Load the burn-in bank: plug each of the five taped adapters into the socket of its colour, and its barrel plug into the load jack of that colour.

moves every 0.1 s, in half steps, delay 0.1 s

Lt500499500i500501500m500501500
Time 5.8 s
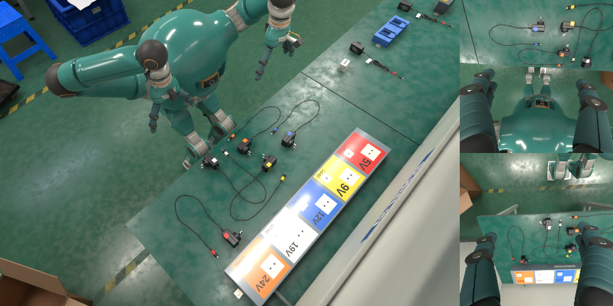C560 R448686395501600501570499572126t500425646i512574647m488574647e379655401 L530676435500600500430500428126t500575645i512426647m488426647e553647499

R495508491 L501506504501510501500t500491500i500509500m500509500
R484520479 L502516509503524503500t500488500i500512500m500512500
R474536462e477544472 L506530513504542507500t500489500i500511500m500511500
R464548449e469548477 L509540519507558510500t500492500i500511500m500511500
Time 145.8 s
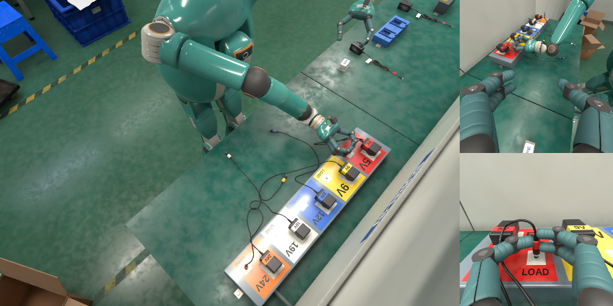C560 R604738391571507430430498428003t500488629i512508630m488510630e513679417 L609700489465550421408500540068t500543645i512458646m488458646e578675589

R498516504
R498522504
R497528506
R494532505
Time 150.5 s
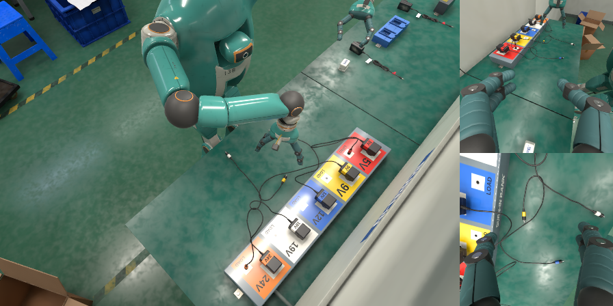C560 R533726379496600492411501546126t500425645i512574647m488574647e463652369 L609700489465550421408500540068t500543645i512458646m488458646e578675590

R492546497506506497500
R500526500
R500508500
hold
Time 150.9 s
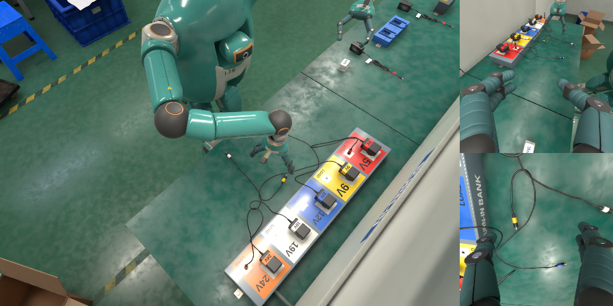C560 R530736378500600500415500553126t500425646i512574647m488574647e458657367 L609700489465550421408500540068t500543645i512458646m488458646e578675590

hold
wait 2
R503500497t500508500i500491500m500491500
R506500495t500512500i500488500m500488500
R506500495t500511499i500489499m500489499
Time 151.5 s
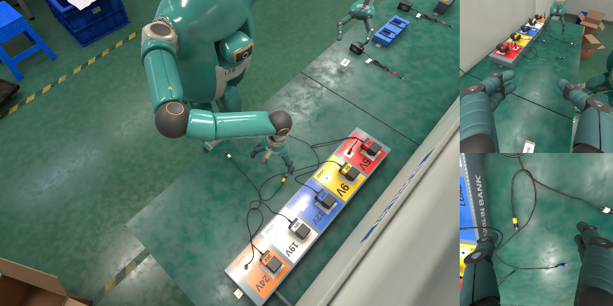C560 R530736378500600500415500553126t500427646i512572647m488572647e458657367 L609700489465550421408500540068t500543645i512458646m488458646e578675589

R506502495t500509499i500490499m500490499
R507502493t500507500i500489500m500489500
R507502493t500506500i500488500m500488500
R507502496t500506500i500488500m500488500
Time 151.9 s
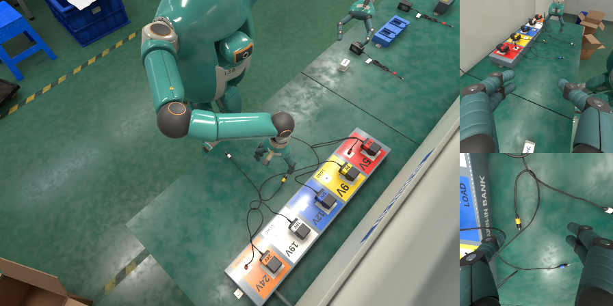C560 R532737377500600500415500553097t500441645i512555647m488555647e459658367 L609700489465550421408500540068t500543645i512458646m488458646e578675589

R507502496t500506500i500488497m500489497
R506502495t500507500i500488492m500488492
R506504495t500508500i500487486m500487486
R507504493t500509498i500489487m500488487
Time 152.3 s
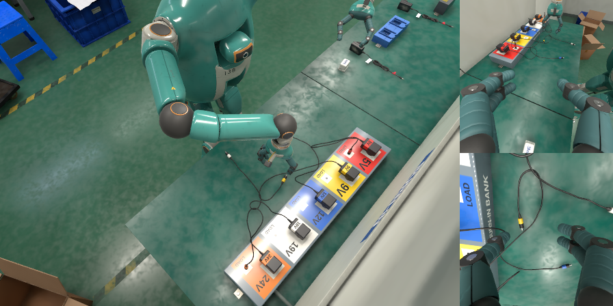C560 R533737376500600500415500553077t500448646i512541644m488542644e461659368 L609700489465550421408500540068t500543645i512458646m488458646e578675589

R507504493t500509494i500490491m500489491
R506504495499500499500t500509490i500490496m500490496
R506504495t500511487i500494499m500494499
R506504495t500511489i500495500m500495500
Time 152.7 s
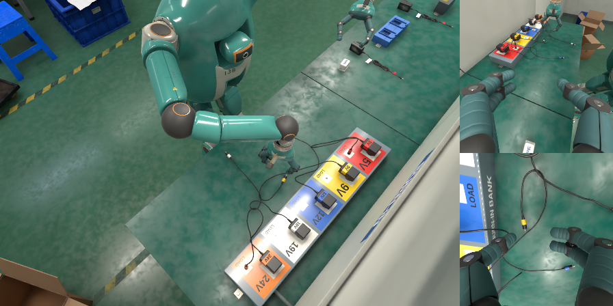C560 R534738374500600500415500553051t500459640i512528631m488527631e462659368 L609700489465550421408500540068t500543645i512458646m488458646e578675589

R506506495t500509493i500495500m500495500
R509506495t500507498
R507506493t500506500m500498500
R506506495t500505500
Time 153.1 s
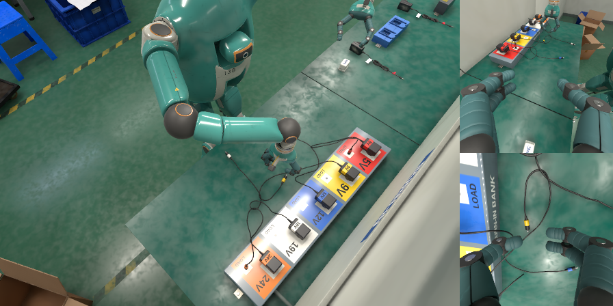C560 R536739373500600500415500553033t500471629i512521631m488521631e463660368 L609700489465550421408500540068t500543645i512458646m488458646e578675589

R506506495t500504500m500499500
R507506493t500507498i500497499m500496499
R509506495t500501500i500499500m500499500
R507508496t500504498i500496498m500497498
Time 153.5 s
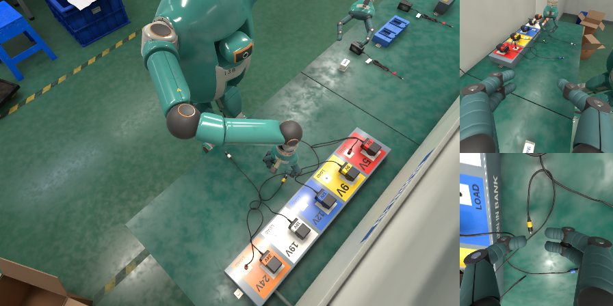C560 R538741372500600500415500553023t500479629i512519630m488519630e465661369 L609700489465550421408500540068t500543645i512458646m488458646e578675589

R506508495t500499501i500501501m500502501
R506508495i500502501m500502501
R506508495t500499501
R507510493m500501500
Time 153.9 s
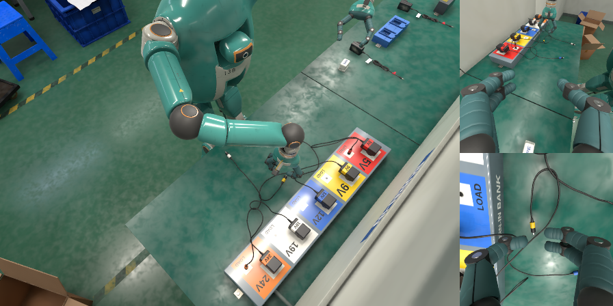C560 R539742371500600500415500553024t500479629i512519631m488520631e466663369 L609700489465550421408500540068t500543645i512458646m488458646e578675589

R507510493
R506510495
R506508495
hold
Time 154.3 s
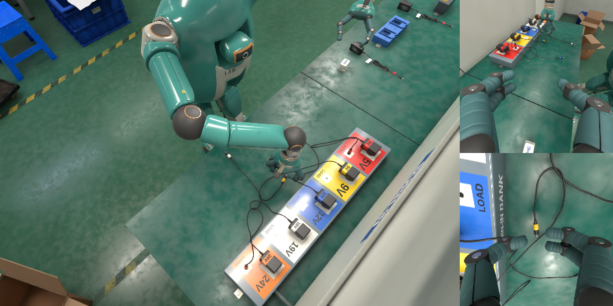C560 R540745369500600500415500553024t500479629i512520631m488520631e468664370 L609700489465550421408500540068t500543645i512458646m488458646e578675589

R501502499
hold
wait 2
R490522492500496500500
R484546485500494500500
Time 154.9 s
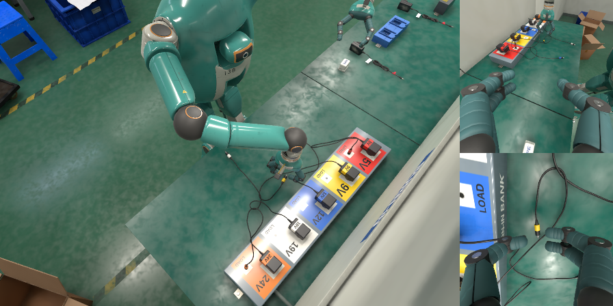C560 R541745369500600500415500553024t500479629i512520631m488520631e468665370 L609700489465550421408500540068t500543645i512458646m488458646e578675589

R487558485500496500500
R495556491500498500500
R497548497
R500534500
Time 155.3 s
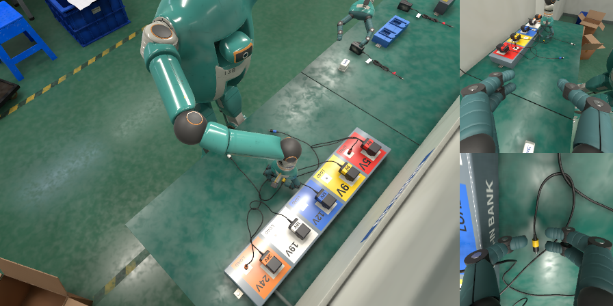C560 R538756366500600500414500550024t500479629i512520631m488520631e468671370 L609700489465550421408500540068t500543645i512458646m488458646e578675589

R501518504
R504506507
R508502512
R509502516
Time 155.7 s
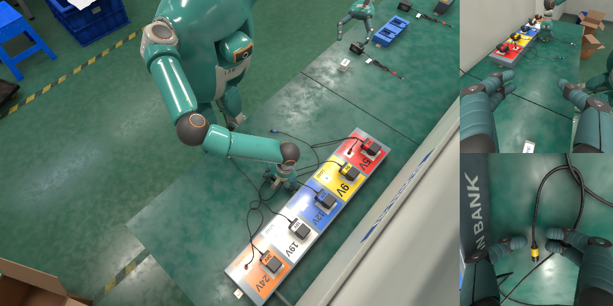C560 R538761367500600500414500551024t500479629i512520630m488520630e469674371 L609700489465550421408500540068t500543645i512458646m488458646e578675589

R509502516
R506502513m500501501
R503504506
Ri500501501
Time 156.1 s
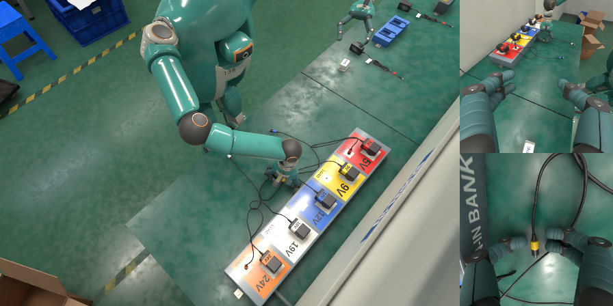C560 R540761370500600500414500550024t500479629i512520630m488520630e470674372 L609700489465550421408500540068t500543645i512458646m488458646e578675589

R500504500
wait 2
R500502500t500505501i500496501m500496501
hold
Ri500495500m500495500
Rt500503500i500495500m500495500
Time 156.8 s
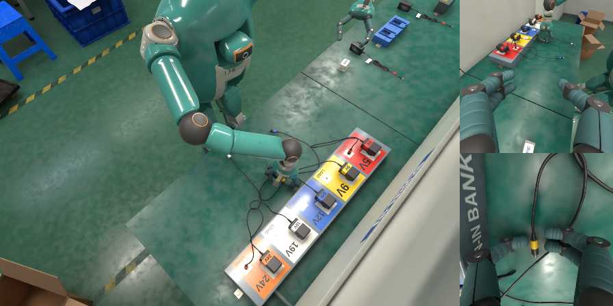C560 R540761370500600500414500550019t500482630i512518631m488518631e470674372 L609700489465550421408500540068t500543645i512458646m488458646e578675589

Rt500503500i500495500m500495500
Ri500495500m500495500
Rt500503500i500495500m500495500
Rt500498500i500495500m500495500
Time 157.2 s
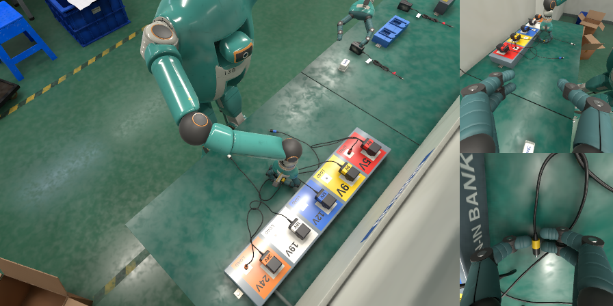C560 R540761370500600500414500550011t500485630i512513630m488513630e470674372 L609700489465550421408500540068t500543645i512458646m488458646e578675589

Ri500495500m500501500
Ri500495500m500501500
Ri500498500
Rt500503499m500498499
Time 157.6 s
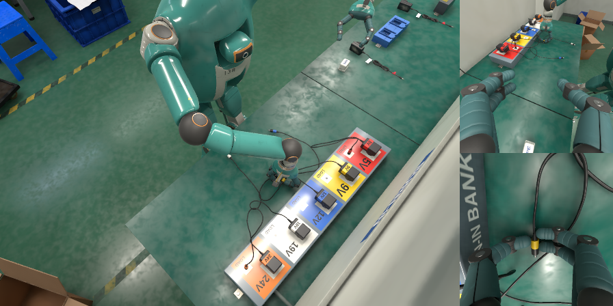C560 R540761370500600500414500550008t500484629i512508630m488510630e470674372 L609700489465550421408500540068t500543645i512458646m488458646e578675589

R500498500t500506498i500498499m500495499
R500476500t500512494i500494496m500491496
R500448500t500516490i500489493m500487493
R503424500499498501500t500517489i500487492m500486492
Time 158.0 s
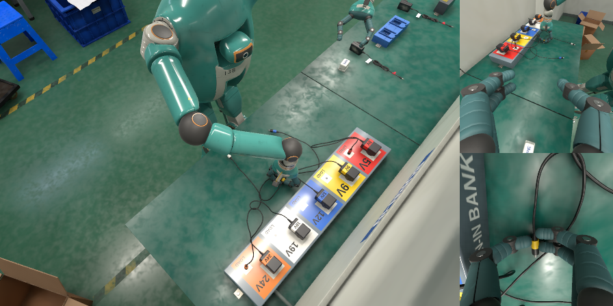C560 R540760370500600500414500550006t500485629i512507630m488510630e470673371 L609700489465550421408500540068t500543645i512458646m488458646e578675589

R507416502493494504500e506444500
R518418505480482513500m500485492
R531426507465472521500t500516490
R538438509455468522500i500486491
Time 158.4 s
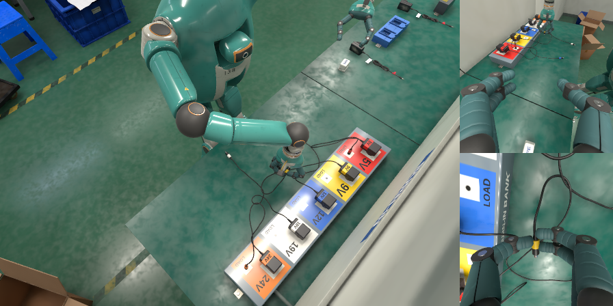C560 R542741370496600492410500545003t500488628i512507630m488509630e472661372 L609700489465550421408500540068t500543645i512458646m488458646e578674590

R538446509452466519500
R536454510450466516500
R535462509450466513500
R535472509450464510500
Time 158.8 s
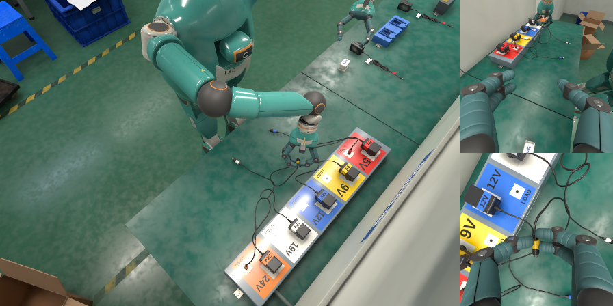C560 R550728371489589455402498521003t500488628i512507630m488509631e487652381 L609700489465550421408500540068t500543645i512458646m488458646e578675589

R535480509449464506500
R533490510450464502500
R532500509450464499500
R531512507451464496500
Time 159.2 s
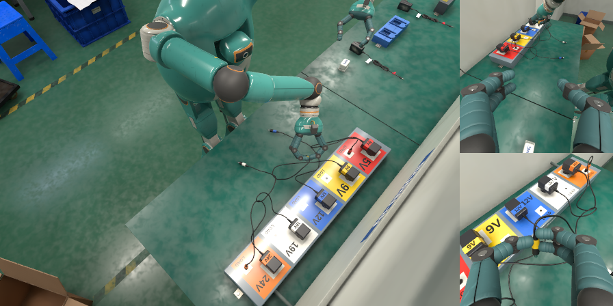C560 R558723372502564424400497495003t500488628i512507630m488509631e496649390 L609700489465550421408500540068t500543645i512458646m488458646e578674589

R531520504451464493500
R530526503451464490500
R531532502453464486500e534550537
R536532495456466484500
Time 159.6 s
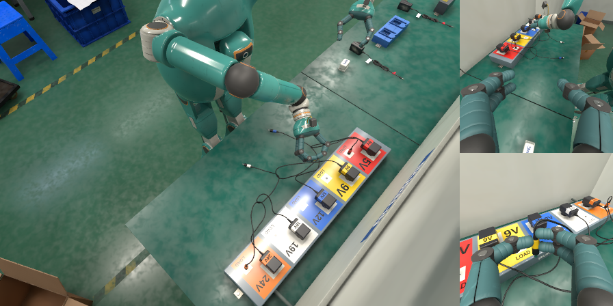C560 R566725373528531409405494469003t500488628i512506630m488509631e504655397 L609700489465550421408500540068t500543645i512458646m488458646e578674589

R539530484461468484500
R537528466476480489500
R534526454490492495500
R522528464
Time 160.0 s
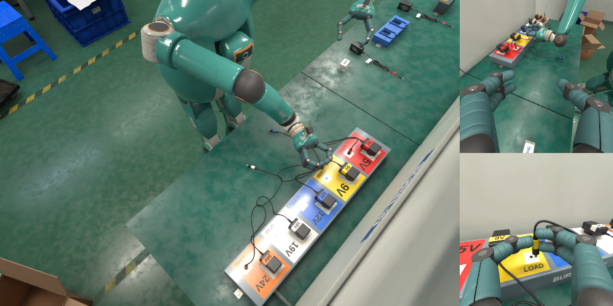C560 R575731370549501413413493451003t500488628i512506630m488509631e507668403 L609700489465550421408500540068t500543645i512458646m488458646e578675590

R508534485500498500500
R502524496
hold
hold
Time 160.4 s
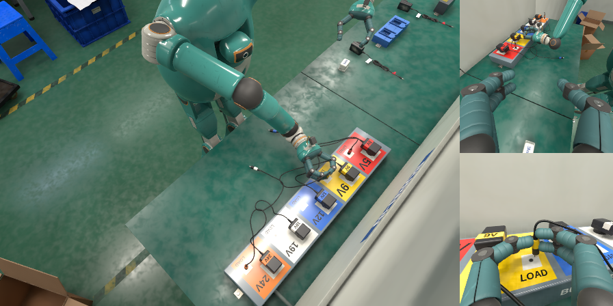C560 R578737365550499414414493450003t500488628i512506630m488509631e507676403 L609700489465550421408500540068t500543645i512458646m488458646e578675590

R499500501
hold
hold
R501500504t500519487i500484490m500482489
R503502506500500497500t500520485i500483488m500481487
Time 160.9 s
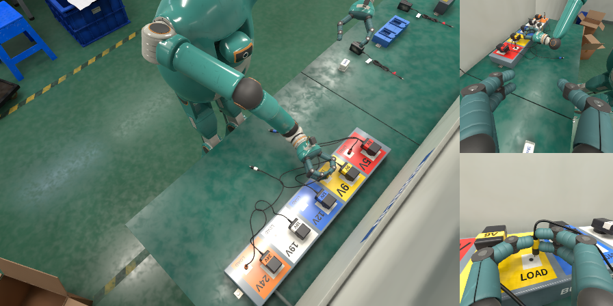C560 R578737365550500414414493450003t500488628i512506630m488509631e507676403 L609700489465550421408500540068t500543645i512458646m488458646e578675589

R504502507500500494500t500521485i500482488
R504504507500500494500
Rm500480488
R501504499501500499500
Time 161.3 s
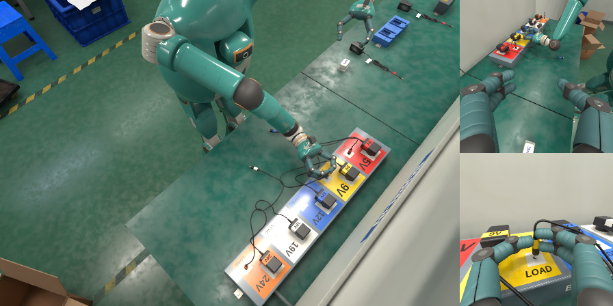C560 R578737366550498414414496450002t500488629i512506630m488509631e507677404 L609700489465550421408500540068t500543645i512458646m488458646e578675589

R503506494
R503508494
R501508499
R500510500
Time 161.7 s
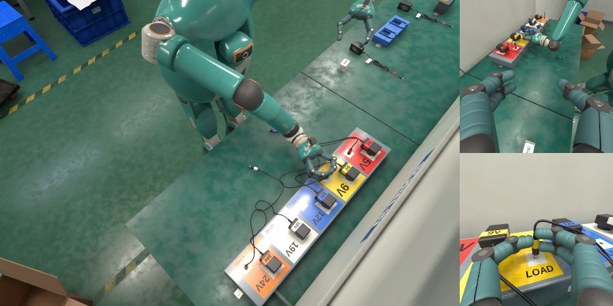C560 R579739366550498414414497450002t500488629i512506630m488509631e507678405 L609700489465550421408500540068t500543645i512458646m488458646e578675589

R499518501
R496526504
R494534505
R495540507
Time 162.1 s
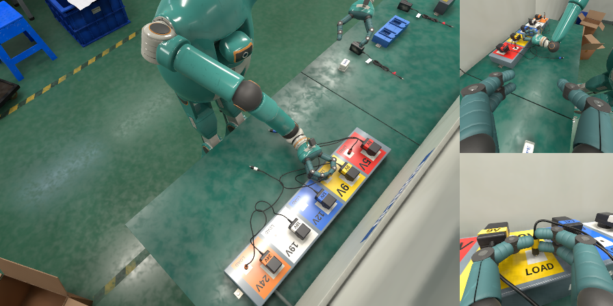C560 R579740366550497413413498450002t500488629i512506630m488509631e507681405 L609700489465550421408500540068t500543645i512458646m488458646e578675589

R495534507t500522483i500481487m500480486
hold
hold
R496532504
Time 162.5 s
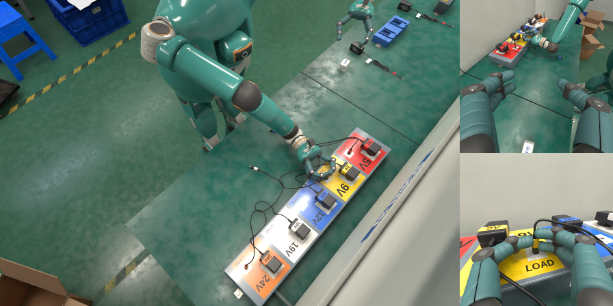C560 R579741366550496413413498450002t500488629i512506630m488509631e507683406 L609700490465550421408500540068t500543645i512458646m488458646e578675589

hold
hold
R497520503
R497510503
R499502501
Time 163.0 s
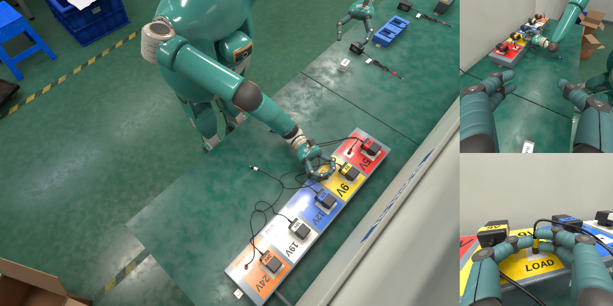C560 R579741366550497413413498450002t500488629i512506630m488509631e507682406 L609701489465550421408500540068t500543645i512458646m488458646e578675589

R499498501
R499496501
hold
hold
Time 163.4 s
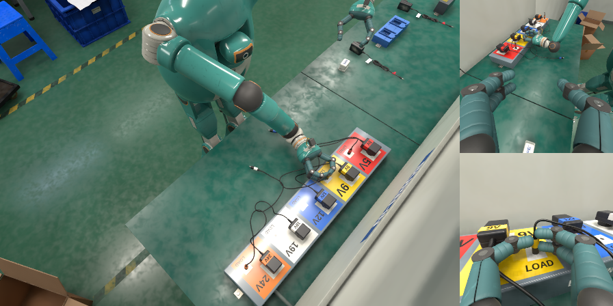C560 R579741366550499414414497450002t500488629i512506630m488509631e507680405 L609700489465550421408500540068t500543645i512458646m488458646e578675589

hold
R499502501t500522483
R500504503t500516489i500488492m500486491
Rt500504496i500502497m500499496
Rt500494500i500511500m500508499
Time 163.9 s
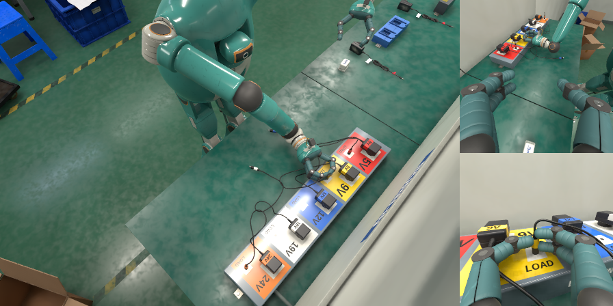C560 R579741366550498414414497450002t500488629i512506630m488509631e507681405 L609700489465550421408501540068t500543645i512458646m488458646e578674590

Rt500493500i500512500m500509498
R499506501t500492501i500512502m500509500
R499506501t500493501i500505501m500505500
Rm500501501
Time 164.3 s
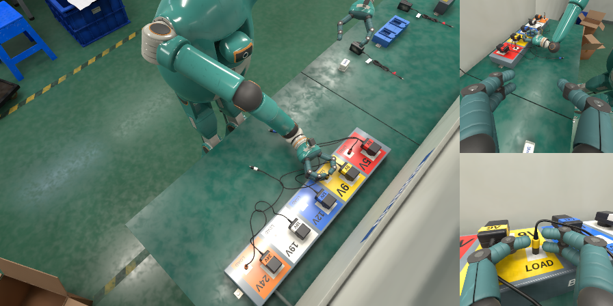C560 R578741366550498414414497450017t500482629i512517630m488517630e507681405 L609700489465550421408501540068t500543645i512458646m488458646e578674590

R494502514t500494500i500502500m500502500
R483498535t500494500
R472490552504500504500
R461478562515498511500
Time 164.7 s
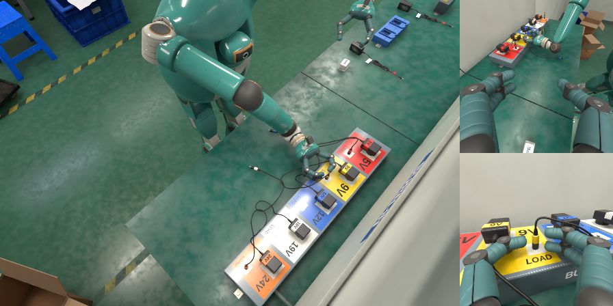C560 R576741370550499414414497450026t500476629i512520631m488520630e507680405 L609700489465550421408500540068t500543645i512458646m488458646e578675589

R459470562533494519500t500502500
R460462555548492529500t500504500
R463458552558490537500
R463456552560490540500e443374452
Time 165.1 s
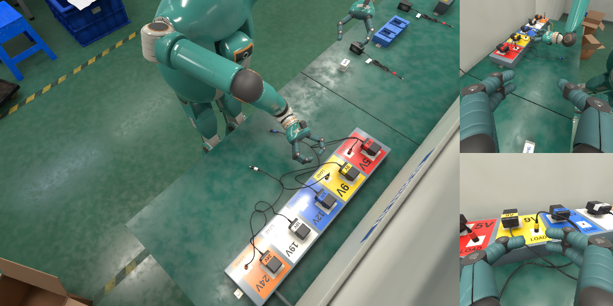C560 R569737382552520417416497446028t500475629i512521631m488521630e505660399 L609700489465550421408500540068t500543645i512458646m488458646e578675590

R465456553560488543500
R463458555559486544500
R462464559556480547500
R460472563553474547500
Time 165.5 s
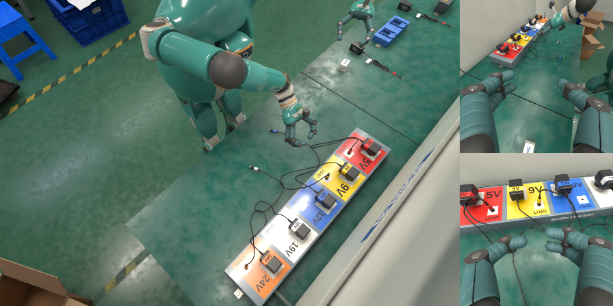C560 R560728395542572445423497436025t500478629i512521631m488521630e492636389 L609700489465550421408500540068t500543645i512458646m488458646e578675590

R457484571549466545500
R452498578542456543500
R449516581532450541500
R448534579524450538500
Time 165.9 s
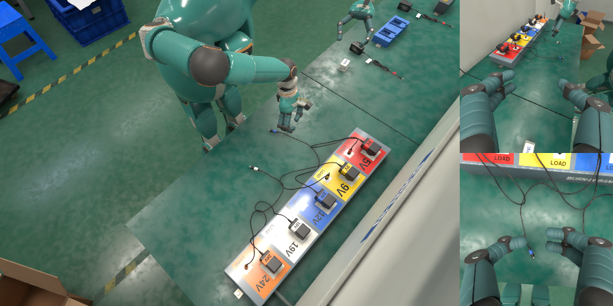C560 R549725411521596483443498418025t500478629i512521631m488521630e483630385 L609700489465550421408500540068t500543645i512458646m488458646e578675590

R457552566516458529500
R472566544509472519500
R485566522504486510500
R494554508503494503500
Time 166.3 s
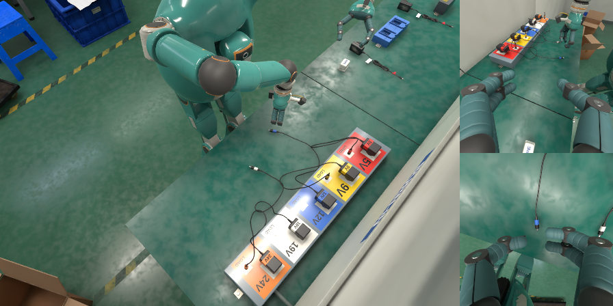C560 R539736426501600499472499404025t500478629i512521631m488521630e488639385 L609700489465550421408500540068t500543645i512458646m488458646e578675590

R500534500e510518505
R500516500
R500502500
hold
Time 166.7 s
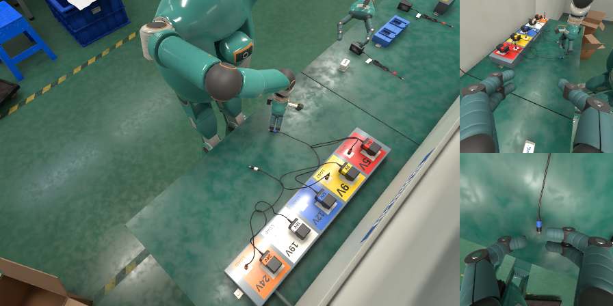C560 R539744427500600500475500403025t500478629i512521631m488521630e491644386 L609700489465550421408501540068t500543645i512458646m488458646e578674590

hold
hold
R503522492500502500500
R508546485500506500500
R508556488
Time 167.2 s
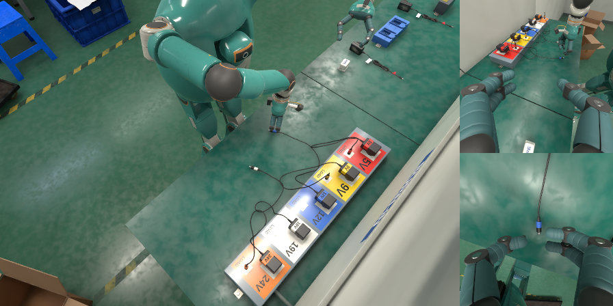C560 R539744427500600500474500403025t500478629i512521631m488521630e491645386 L609700489465550421408500540068t500543645i512458646m488458646e578674590

R505554493
R501544499
R499532501
R500520500
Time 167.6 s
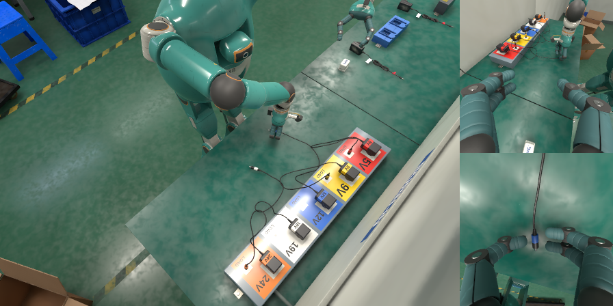C560 R540757425500600500472500404025t500478629i512521631m488521630e493654386 L609700489465550421408500540068t500543645i512458646m488458646e578674589

R500512500
R500506500
hold
hold
